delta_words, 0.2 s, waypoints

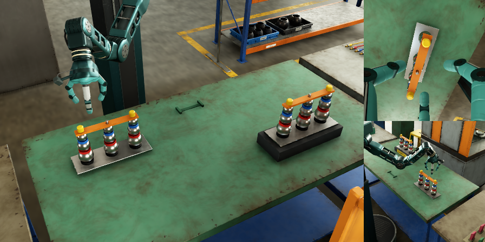R -313 728 1034, -2 100 -1, -23 0 97, 74, tips 0 -44 152, 40 23 152, -39 23 152. Base. Camera 1806, 0 62 79, 100 0 0

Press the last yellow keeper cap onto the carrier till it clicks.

R right 8 up 8 away 9 tipaway 1 open 1t500498500i500500500m500500500 B500500500
